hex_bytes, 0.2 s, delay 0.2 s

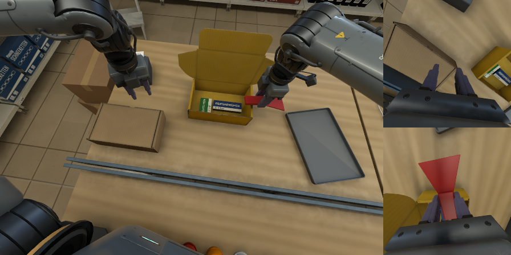R 262 487 303, 0 100 0, -2 0 -100, 35. L -170 425 293, 1 100 -1, 94 0 33, 40. Base. Camera 1465, 0 93 36, 100 0 0

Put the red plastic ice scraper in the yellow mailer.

5B77988188087FC89CAC780080080080080080091F800800800
